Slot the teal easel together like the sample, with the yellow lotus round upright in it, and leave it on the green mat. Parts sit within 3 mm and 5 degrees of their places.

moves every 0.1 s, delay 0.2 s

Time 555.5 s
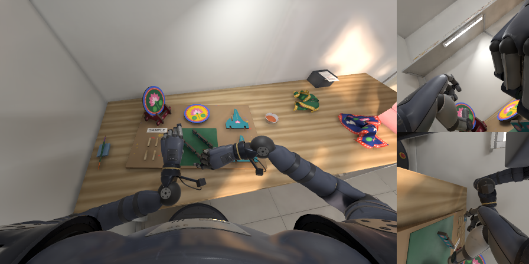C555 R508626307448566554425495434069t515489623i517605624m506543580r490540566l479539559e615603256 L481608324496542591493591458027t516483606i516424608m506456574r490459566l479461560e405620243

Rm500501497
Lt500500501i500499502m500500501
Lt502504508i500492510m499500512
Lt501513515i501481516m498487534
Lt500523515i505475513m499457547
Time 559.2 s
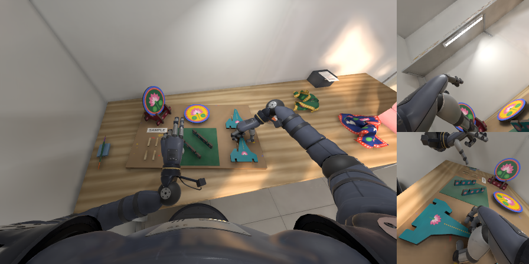C555 R555647337494594466400496507027t517518607i516576608m506544574r490540566l479539560e607595281 L481608324496542591493591458096t515512623i524394624m506394625r490459566l479461560e405620243

hold
hold
Le498498508
Re502497501 Le493492523
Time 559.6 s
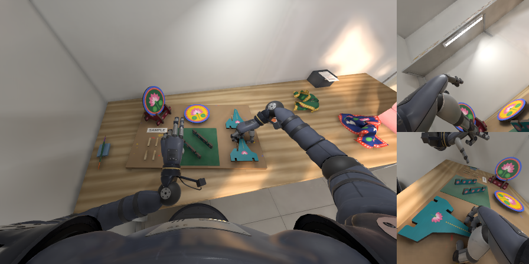C555 R555648336494594466400496507027t517518607i516576608m506544574r490540566l479539560e607595281 L481608324496542591493591458096t515512623i524394624m506394625r490459566l479461560e405620243

Le491487533
R500501500m501499501 Le493485535
Le495485534
Le497484534
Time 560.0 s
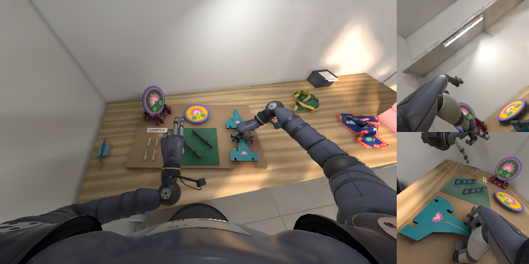C555 R556648336495594467400497507027t517518607i516576608m506544574r490540566l479539560e608594281 L481608324496541591493591459096t515512623i524394624m506394625r490459566l479461560e402617251

Le499483534
Le501482533
Rm500501500 Le503482532
Rm499501500 Le505481532
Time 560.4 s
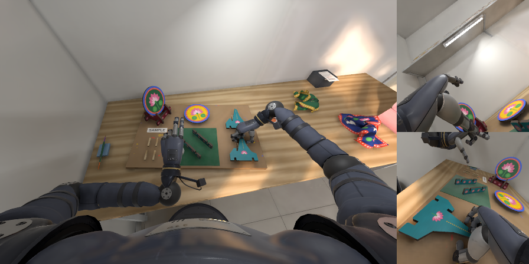C555 R555648336494594467400496507027t517518607i516576608m507543574r490540566l479539560e608594281 L481608324496541591493591459096t515512623i524394624m506394625r490459566l479461560e400610266

Le507480531
Le508480529
Rm500500501 Le507487519
hold
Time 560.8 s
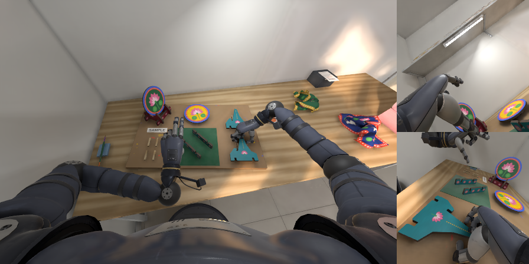C555 R555648336494594466400496507027t517518607i516576608m506544574r490540566l479539560e608594281 L481608324496541591493591459096t515512623i524394624m506394625r490459566l479461560e401601280

L500500500
Rt499500500
hold
Rt500505500i500496500 Lt500496501i500507501m500505500
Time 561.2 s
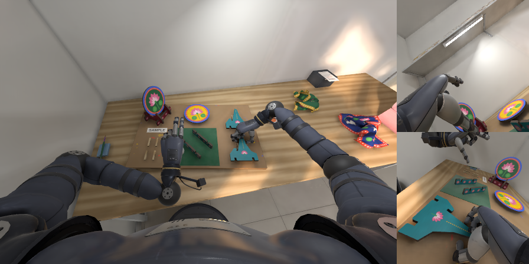C555 R555648336494594466400496507027t517518607i516576608m506544574r490540566l479539560e608594281 L481608324495541591493591459096t515512623i524394624m506394625r490459566l479461560e403598285

Ri500495500 Lt500488501i500515501m500513500
Ri501495500 Lt500490501i500514500m500513500
Ri501495500 Lt500488500i500511500m500513500
Rt500501499i501495500 Lt500489500i500512500m500512500
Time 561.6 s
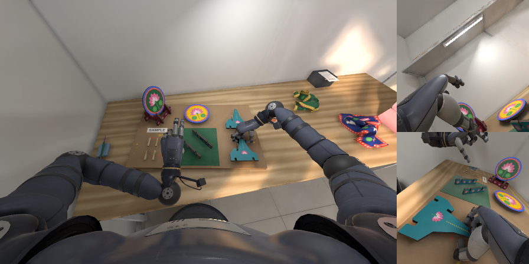C555 R555648336494594466400496507021t517522607i517572608m506544574r490540566l479539560e608594281 L481608324495541591493591458085t515504625i524406626m506403625r490459566l479461560e403598285

Rt500501499i500495500 Lt500488500i500513500m500512500
Rt499496500i500495500 Lt500488500i500512500m500512500
Rt500496500i501495500 Lt500489500i500512500m500512500
Rt501500500i500499499 Lt500490500i500512500m500512500
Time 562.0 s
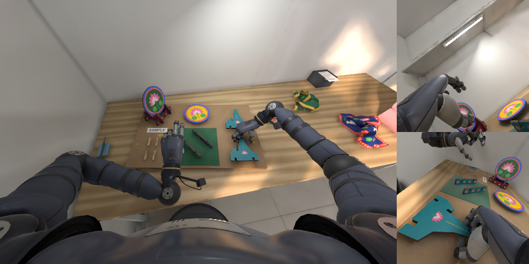C555 R555648336494594466400496507016t517523606i517567608m506544574r490540566l479539560e608594281 L481608324495541591493591458056t515491624i524421625m506418625r490459566l479461560e403598285

Rt501505499i501498498m500500499r500500499l500500499 Lt500490500i500505500m500511500
Rt500508499i500496498m500500497r500500497l500500497 Lt500490500i500505500m500505500
Rt500507499i501495498l501500497 Lt500498500i500501500m501500500
Rm500500497r500500497 Lt500497499i499505499m500502499r500500499l500500499
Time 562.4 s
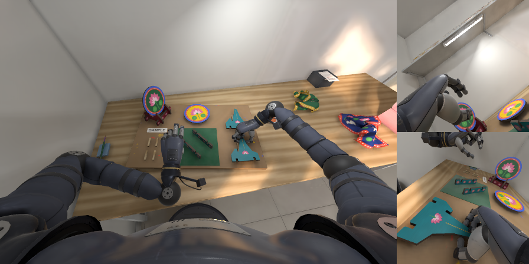C555 R555648336494594466400496507015t517524606i518564607m506543573r490540566l479539559e608594281 L481608324495541591493591458031t515478625i524432625m506432625r490459566l479461560e403598285

Rt501506498i501494498m500500497r500500497l501501498 Lt500497500i500501500m500502500r500501500l501500500
Rt500504499i500496499m500500497l501500498 Lt500496500i500501500m500501500
Rt500503499m500500497r500500497l500500498 Lt500493499i500502500m500502500r500500498l500500499
Rt500500499i501497499m500500497r500500497l500500498 L501500500499500499500t500499500i499500500m500501500r499500500l499500500
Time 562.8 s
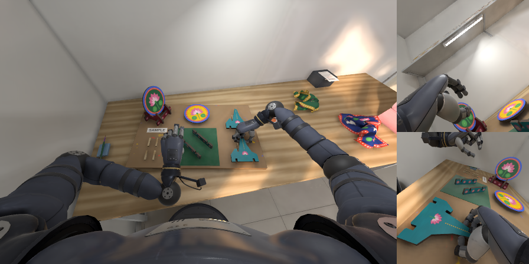C555 R555648336494594466400496507011t517527606i518563607m506544569r490540562l479540556e608594281 L481608324495541591493591458024t515473624i524435625m506434625r490460566l479461559e403598285

R499499500t500501499i501496499r500501498 L507502500494500497500i500499500l500500501
Rm500501498l500501498 L514503499488501493500r500500501l500500501e509510497
R500498500t500501499i500497499l500501499 L522505499481502490500e514512499
R500497499m500501500r499501500 L527507500476503487500e519510502
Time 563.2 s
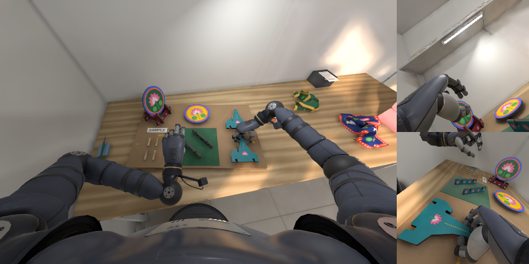C555 R555648336494594466400496507012t517527607i518563607m506544566r490541559l479540554e608594281 L483609324497547588496588453021t515471624i523435625m506435625r490460566l478461560e404599285

R500497500i500497499m500500501l500500501 L530508500474503485500e521510503
R500497500501500499500 L531508500472503485500e521510503
R500496499506500499500 L532509500471503485500e521510502
R500494498512500500500 L532510500472503484500e519508501
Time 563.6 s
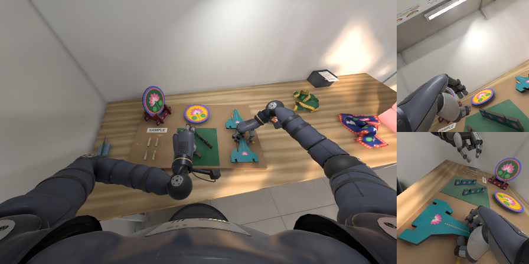C555 R555647336495594467400497507012t517526606i518563607m506545566r490542559l478541553e608594281 L496613323513574566510565424022t515471624i524435625m506435625r490460566l478461560e411604285

R501489496518500500500 L532510500472504484500
R500483494523500500500 L531511501472504484500
R500478491527500500500 L531512501472503484500
R500477488529500500500 L531512501471503485500
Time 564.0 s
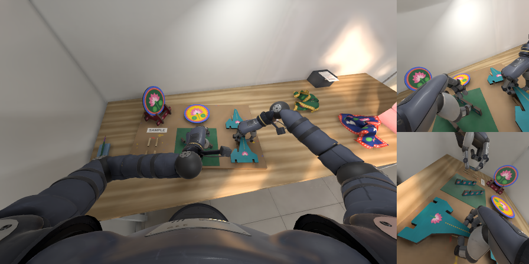C555 R555643336495599487400496506012t517526606i518563607m506544566r490542559l478541554e614593275 L511618322536589528516524404022t515472624i524435625m506435625r490460566l478461560e420608286

R500477485528499500500t500502499i501496499 L532512501471503485500e517506500
R500478483528499501500 L531514501472503484500e516505499
R500480480528500501500t500501499i501497499 L529514501474503485500
R499482479527500500500t499502499i500496499 L527513500476503487500
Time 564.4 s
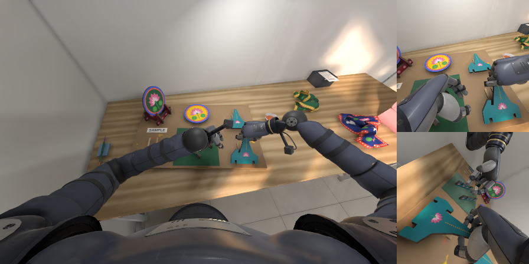C555 R555633332495595530400494503012t517527607i518563608m506544566r490542559l478541554e626586259 L526623321557581488512477403022t515472624i524435625m506435625r490460566l478461560e428611285

R498489486517499500500t499503498m500500499r500501499l500500499 L521511500481502489500
Ri500495498m500500498r500501498 L515508500486501492500
R499500501501500501500l500501498 L508505501493501496500
Rt500500499i501496498l501500499
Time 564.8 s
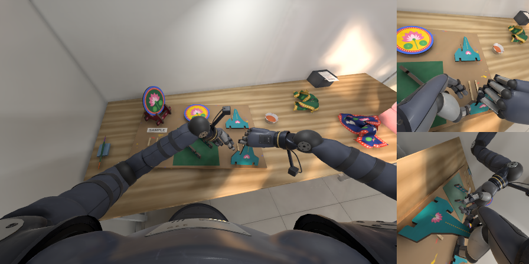C555 R555626327495581558400493500012t517527607i518564608m506545566r490542559l478541553e635573245 L537627320570561462502446416022t515472624i524435625m506435625r490460566l478461560e435614284

Rm500500501r500500501l501500501
Rm500500502
Ri500497499
hold
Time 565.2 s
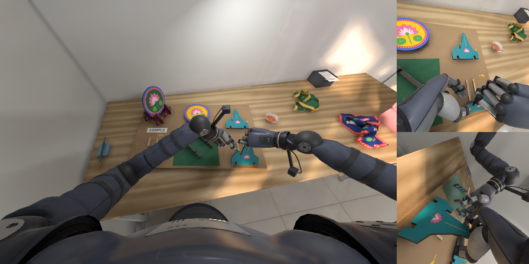C555 R555626326494581558400492500012t517526607i518563607m506544565r490542558l479541553e635572244 L538628320571558460500443418022t515472624i524435625m506435625r490460566l478461560e437614283

L503504499499500500500
L508509496496501500500
L514514492496502500500
L519517489497502500500
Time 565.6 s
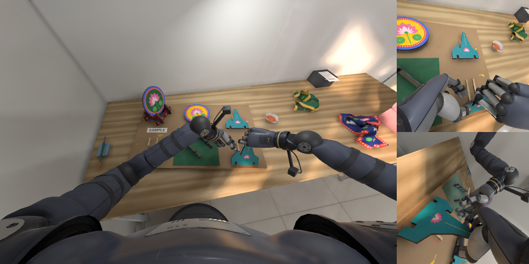C555 R555626326494581558400492500012t517526607i518563607m506544566r490542559l479541553e635572244 L539629320571557459500442419022t515472624i524435625m506435625r490460566l478461560e437614283

L519516488
L515512490
L509507494
L503503497
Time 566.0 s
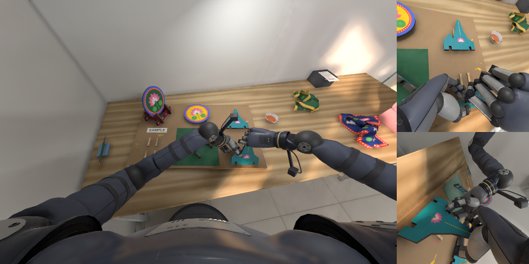C555 R555626326494581558400492500012t518526606i518563607m506545566r490542559l479541553e635572244 L547636315570556455498438421022t515472624i524435625m506435625r490460566l478461560e443616281

hold
L500500500
hold
Lt500495500i500505500m500504500
hold
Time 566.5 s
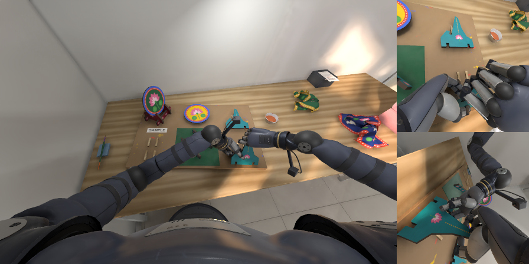C555 R555626326494581558400492500012t518526606i518563607m506545566r490542559l479541553e635572244 L549637314570556455498438421022t515472624i524435625m506435625r490460566l478461560e445617280

Lt500495500i500505500m500504500
Lt500496500i500505500m500504500
Lt500496500i500505500m500504500
Lt500496500i500505500m500504500
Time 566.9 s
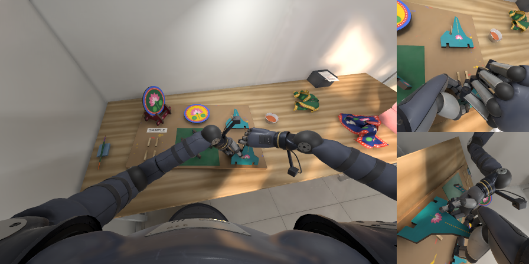C555 R555626326494581558400492500012t518526606i518563607m506545566r490542559l479541553e635572244 L549637314570556455498438421012t515466624i524440625m506439625r490460566l478461560e445617280

Lt500495500i500501500m500504500
Rt499502499r500499501 Lt500500499m500505500
Lt500496499i499503499m500501500
Lt500492497i499506498m500502498r500500498l501500498
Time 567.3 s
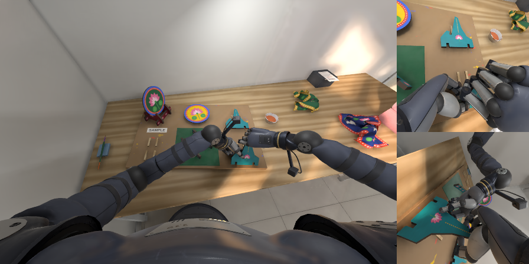C555 R555626326494581558400492500012t518526606i518563607m506545566r490542559l479541553e635572244 L549637314570556455498438421007t515464625i524443626m506443626r490460566l478461560e445617280

Lt501486496i499507498m500503497r500500497
Lm500505497l501499497
Lr500500497
Lr500500497l501500497
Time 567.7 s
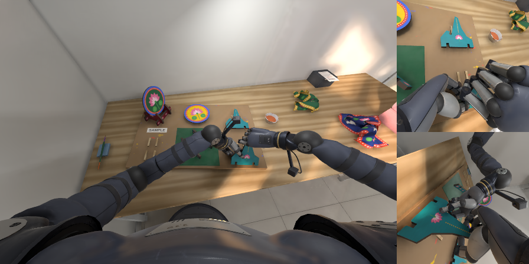C555 R555626326494581558400492500012t517527607i518563608m506545566r490541560l479541553e635572244 L549637314570556455498438421005t515463624i524444626m506443625r490460564l479461558e445617280

Lr500500497l500500498
Lr500500497l500500498
Lr500500497l500500498
Rt499501499i500498499 Lt502482493i497510496m499508496r500499498l500499498
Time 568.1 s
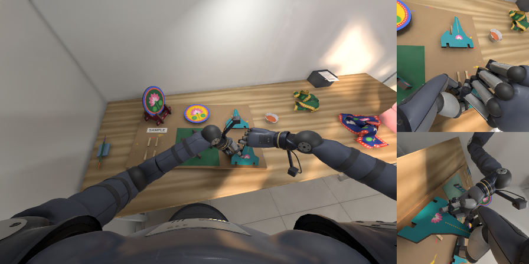C555 R555626326494581558400492500012t517527607i518563608m506545566r490541560l479541553e635572244 L549637314570556455498438421005t515463624i525444626m507443625r490460561l479460555e445617280

Rt501500500i500499500 Lt503476490i497513495m499511495r500499498l500499498
Rt500498500i500501500 Lt503475489i497514494
Rt500497501i500503500 Lr499499498l500499499
Rt499496500i499504500 Ll500499499
Rt499493500i499510500m500500502r500500502l500499501 Lr499499499
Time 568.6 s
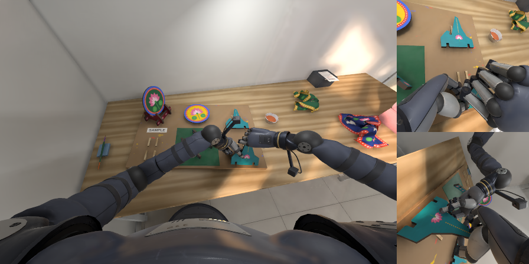C555 R555626326494581558400492500013t517526607i518564608m506545566r490541560l479541553e635572244 L549637314570556455498438421004t515462624i525444626m507444625r491459558l479459552e445617280

Rt498493500i499509500m500499505l500499504
Rt499496500m500500505r500501503 Lm498511494r500498499
Rm500499505r500500502l501499504
Ri500501500m500500503r500500502
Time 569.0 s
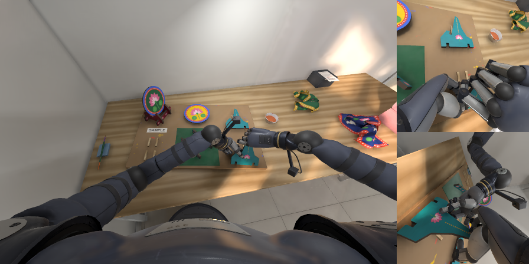C555 R555626326494581558400492500025t516519607i517573608m506544568r490541561l478540555e635572244 L549637314570556455498438421003t515462624i525444625m507444625r490458556l478458551e445617280

R502494499499502500500m500500502r500500502
R504483497497505501500m500500501r500500502l500500501
R509476503494512502500m500500501
R514475517490520503500r500499501
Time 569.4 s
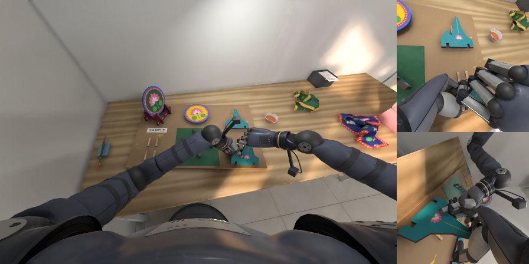C555 R556625326495582558400492502027t516517607i516576608m506544573r490542564l479539559e636572244 L549637314570556455498438421003t515462624i525445625m505444625r490457556l478458551e445617280

R517477528487525504500 L499493500500500501500
R519479533486528505500r500499501 L497482501501499502500
R518481533486529505500 L489475502504496505500
R515483532487529505500 L476475503508491511500e492491512
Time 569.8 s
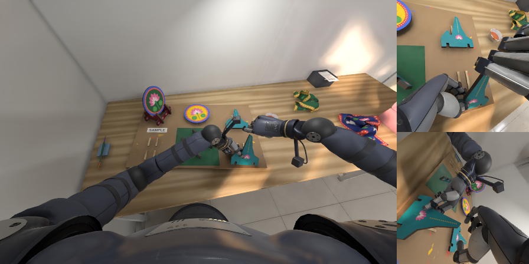C555 R562615332505589546405490529027t516517607i516576608m506544574r490541565l479539559e636571247 L549636314570556455499438421003t515462624i525445625m505444625r490457556l478458551e445617281

R512485531488530506500 L467477504512487515500e489490513
R511488529488530506500 L462481506515484515500e488492510
R509492527489530505500 L460484506516483513500e486495506
R506495526490530505500 L457485507518481510500e483497502
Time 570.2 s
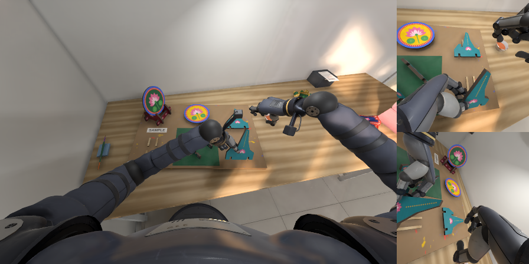C555 R569608345512597522428493569027t516517607i516576608m506544574r490540566l479539559e629580259 L539626316565570471517449416003t515462624i525445625m505444625r490457556l478458551e442613285

R504497525491530505500 L457487506519481507500e479499498
R502499523492530505500 L457491504519481504500e476501493
R500500522493531505500 L459498503519482500500e472504487
R499502522494531504500 L461504501519483497500e468506482
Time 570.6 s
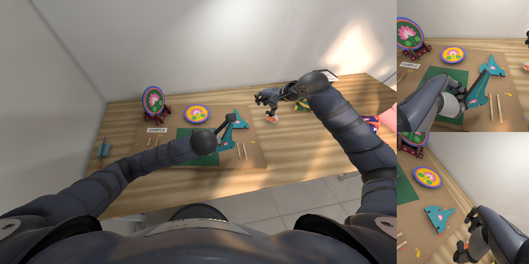C555 R572606356508600501466502594027t516517607i516576608m506544574r490540566l479539559e621585273 L521620320556582508547477415003t515462624i525445625m505444625r490457556l478458551e434612286

R497504521495532503500 L467510499516486497500
R495506520496532503500 L477514499511491497500
R493508519497532502500 L488513499506495498500t504475489i496514494m500511495
R492510517498531501500 L496507499
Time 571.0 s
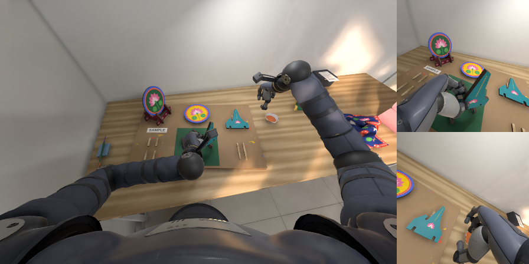C555 R571606365499599489513511599027t516517607i516576608m506544574r490540566l479539559e610587285 L504621322551574543567497425003t515462624i525445625m505444625r490457556l478458551e422614279

R491513516500531500500 L499502500
R490517514502532499500
R488520513503532498500
R487524512505532497500e469506513
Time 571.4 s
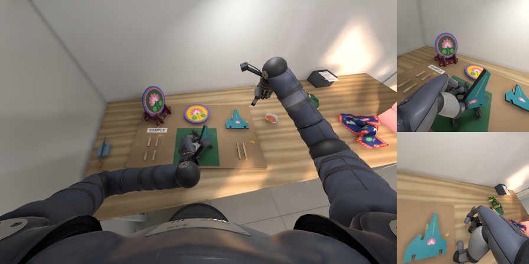C555 R568611373490599489557515581027t516517607i516576608m506544574r490540566l479539559e597589294 L501624322550571549570500428003t515462624i525445625m506444625r490457556l478458551e418615275

R486527510506532496500
R486529509506532495500
R485530508506530495500
R486529508507528494500
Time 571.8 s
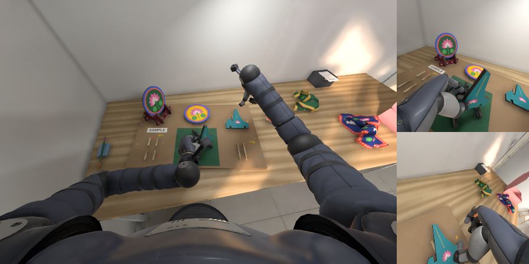C555 R562621379491600500589508545027t516517607i516576608m506544574r490540566l479539559e583592300 L501624322550571549570500428003t515462624i525445625m506444625r490457556l478458551e419615275

R488525506506524495500
R490519505505518496500
R494512503504512497500
R498506501
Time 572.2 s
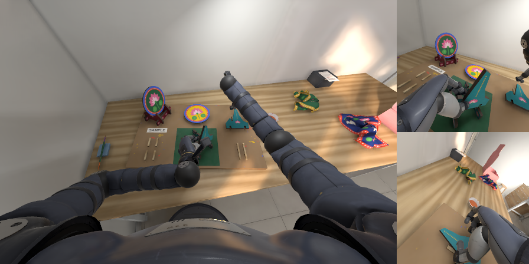C555 R557633383501599511600499505027t516517607i516576608m506544574r490540566l479539559e566594304 L501624322550571549570500428003t515462624i524445625m506444625r490457556l478458551e419615275

R500501500
hold
hold
L500505500501497500500
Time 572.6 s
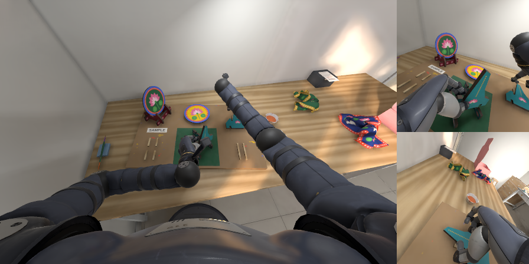C555 R555637384505599514600496494027t516517607i516576608m506544574r490540566l479539559e561593305 L501624322550571549570500428003t515462624i524445625m506444625r490457556l478458551e419615275

L501509500501494499500
L501507499
L501502500501498500500
L500500500
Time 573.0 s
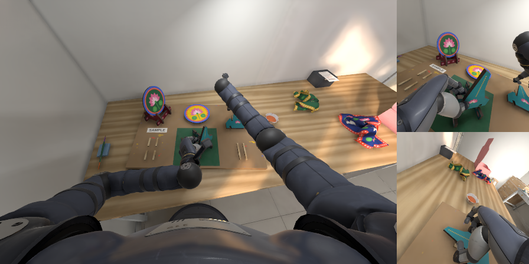C555 R555637384505599514600496494027t516517607i516576608m506544574r490540566l479539559e561593305 L501626322549570552573500431003t515462624i524445625m506444625r490457556l478458551e420616274

L500500500500500500500
hold
L499500500
L499501500i496515493
L500502499
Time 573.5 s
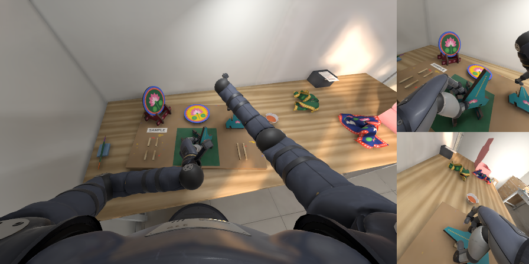C555 R555637384505599514600496495027t516517607i516576608m506544574r490540566l479539559e561593305 L501627322548570553574500433003t515462624i524445625m506444625r490457556l478458551e421617273

L500503499
L500503500
L500504500500500501500
L500506500e499499502
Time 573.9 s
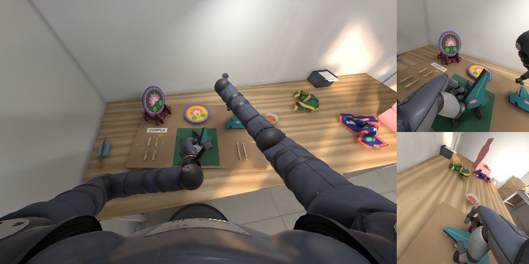C555 R555637384505599514600496495027t516517607i516576608m506544574r490540566l479539559e561593305 L501628322548570553574500433003t515462624i524445625m506444625r490457556l478458551e420617273

L500506500
L500503500
hold
hold
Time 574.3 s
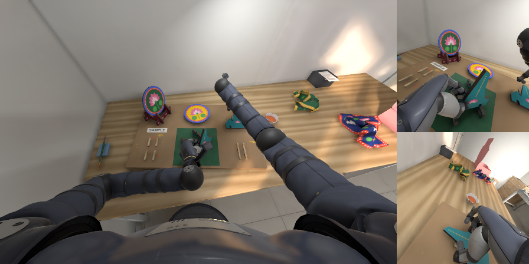C555 R555637384505599514600496495027t516517607i516576608m506544574r490540566l479539559e561593305 L501630322547571553574501433003t515462624i524445625m506444625r490457556l478458551e420617273

L500501500499500499500
L500503500
L500504500
L500504499500501500500
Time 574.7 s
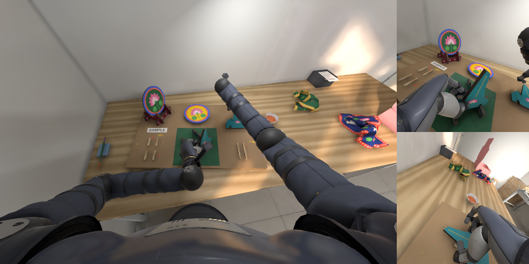C555 R555637384505599514600496495027t516517607i516576608m506544574r490540566l479539559e561593305 L501630322548571552574500433003t515462624i524445625m506444625r490457556l478458551e420617273

L500505499
L500507500
L500508500
L500507500
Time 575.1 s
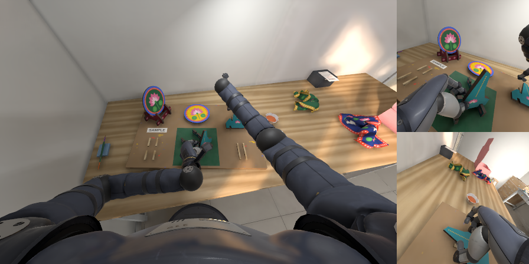C555 R555637384505599514600496495027t516517607i516576608m506544574r490540566l479539559e561593305 L501632322548571552573500432003t515462624i524445625m506444625r490457556l478458551e419617272

hold
hold
R501508501
R501516502 L499501500
